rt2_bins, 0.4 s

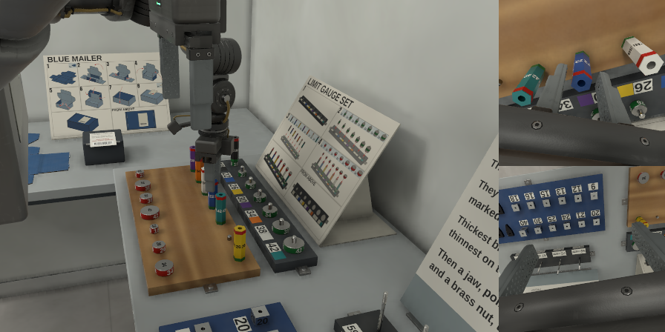R 311 -155 386, 0 0 -100, 0 100 0, 110. L 485 247 66, 0 0 -100, 58 82 0, 35. Base. Camera 172 -652 540, 37 83 -41, 92 -40 3

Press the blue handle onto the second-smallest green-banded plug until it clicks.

0 128 128 128 128 128 128 0 128 128 118 128 128 128 174 128 128 128
